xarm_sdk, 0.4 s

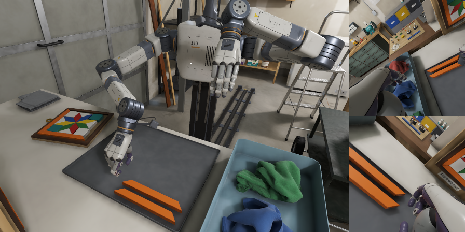R 676 -164 50, 0 1 -100, 100 -10 0, 19, tips 17 23 107, 17 71 108, 6 44 74, -10 40 66, -22 39 60. L 525 112 359, 0 0 -100, -100 0 0, 96, tips 15 12 123, 21 -106 124, 4 -106 125, -13 -107 122, -28 -104 102. Base. Camera 1144 156 608, -82 -24 -52, -29 96 3
right.set_servo_cartesian([675.8, -163.7, 49.7, -179.8, -0.4, 84.4])
right.set_gripper_position(168)
right.move_thumb(17.1, 23.2, 106.5)
right.move_index(16.7, 70.7, 107.8)
right.move_middle(6.5, 43.7, 73.7)
right.move_ring(-10.0, 40.1, 65.8)
right.move_little(-21.6, 39.1, 59.6)
left.set_servo_cartesian([525.3, 112.4, 359.3, 180.0, 0.0, -90.0])
left.set_gripper_position(850)
left.move_thumb(15.1, 12.0, 123.1)
left.move_index(21.1, -105.7, 124.2)
left.move_middle(4.0, -106.2, 125.3)
left.move_ring(-12.5, -106.9, 121.5)
left.move_little(-28.1, -104.4, 102.2)
base.move(0.0, 0.0, 0.0)

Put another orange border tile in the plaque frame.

right.set_servo_cartesian([705.5, -69.1, 43.1, -180.0, -0.2, 80.6])
right.set_gripper_position(170)
right.move_thumb(17.0, 23.2, 106.5)
right.move_index(16.5, 71.5, 107.8)
right.move_middle(6.5, 43.7, 73.8)
right.move_ring(-10.0, 40.2, 65.9)
right.move_little(-21.3, 39.2, 59.1)
left.set_servo_cartesian([525.3, 112.7, 359.4, 180.0, 0.0, -90.0])
